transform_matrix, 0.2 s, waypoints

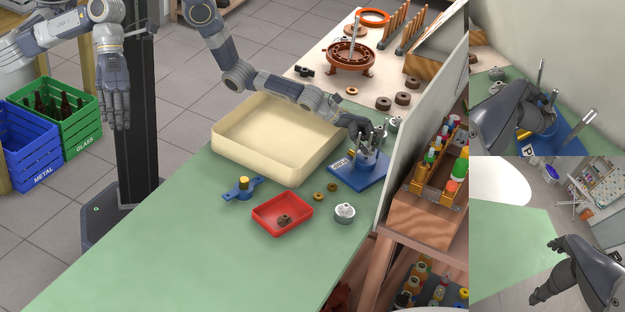R 574 -55 394, 0 0 -100, 100 0 0, 96, tips 15 -12 123, 21 106 124, 4 106 125, -13 107 122, -28 104 102. L 449 683 85, 72 24 -65, 27 -96 -7, 5, tips 17 -32 124, 18 -59 125, 7 -45 62, -10 -43 55, -22 -42 51. Base. Camera 1816 -83 1268, -75 19 -64, 21 98 5
right matrix: 0.000 1.000 -0.003 0.574 1.000 0.000 -0.003 -0.055 -0.003 -0.003 -1.000 0.394; gripper: 0.096; thumb: 0.015 -0.012 0.123; index: 0.021 0.106 0.124; middle: 0.004 0.106 0.125; ring: -0.013 0.107 0.122; little: -0.028 0.104 0.102
left matrix: 0.642 0.266 0.719 0.449 0.126 -0.962 0.243 0.683 0.756 -0.065 -0.651 0.085; gripper: 0.005; thumb: 0.017 -0.032 0.124; index: 0.018 -0.059 0.125; middle: 0.007 -0.045 0.062; ring: -0.010 -0.043 0.055; little: -0.022 -0.042 0.051
base: 0.000 0.000 0.000

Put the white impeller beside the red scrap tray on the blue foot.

right matrix: 0.000 1.000 -0.001 0.573 1.000 0.000 -0.001 -0.056 -0.001 -0.001 -1.000 0.394
left matrix: 0.645 0.271 0.715 0.447 0.133 -0.961 0.244 0.683 0.753 -0.063 -0.655 0.065; gripper: 0.000; thumb: 0.018 -0.051 0.118; index: 0.019 -0.041 0.117; ring: -0.010 -0.043 0.056; little: -0.021 -0.042 0.051
